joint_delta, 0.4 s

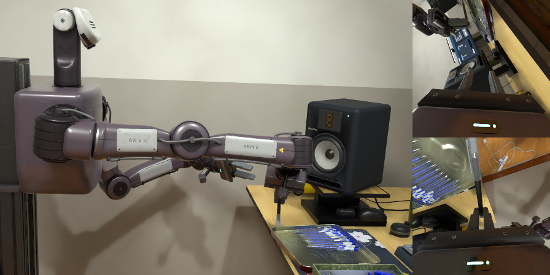R joints 84 -6 -17 4 -80 -39 12, 668 34 105, 4 57 -82, -97 21 10, 9. L joints 12 14 26 92 -67 -3 76, 616 256 122, 78 -62 -5, 32 46 -83, 36. Torso joints 587. Camera 312 -1287 570, 9 97 -21, 100 -9 4

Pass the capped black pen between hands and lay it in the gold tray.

R460503811505673089114491 L501500500501499499502500 T498
